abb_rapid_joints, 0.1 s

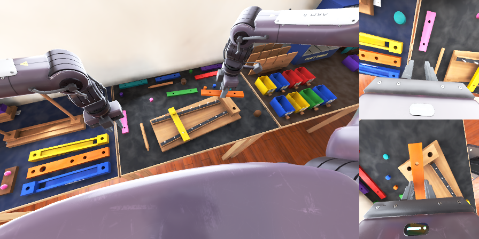R joints 114 48 -126 98 -71 12 62, 497 -283 873, 0 -1 -100, -97 26 -1, 27. L joints 112 45 -121 118 -70 6 -7, 415 188 862, 0 0 -100, 23 -97 0, 30. Torso joints 671. Base. Camera 121 -13 1364, 48 -9 -87, -19 -98 0
T_ROB_R: MoveAbsJ [113.8,48.5,-125.7,98.5,-70.7,12.1,62.3], vmax, fine, tool0;
T_ROB_R: g_MoveTo 26.9;
T_ROB_L: MoveAbsJ [111.5,45.1,-121.0,118.0,-69.6,6.0,-6.6], vmax, fine, tool0;
T_ROB_L: g_MoveTo 29.6;
Set_torso [670.5];
Set_base [0.0,0.0,0.0];

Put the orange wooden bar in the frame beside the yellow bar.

T_ROB_R: MoveAbsJ [113.7,45.1,-124.6,103.5,-69.5,11.5,50.9], vmax, fine, tool0;
T_ROB_R: g_MoveTo 0.4;
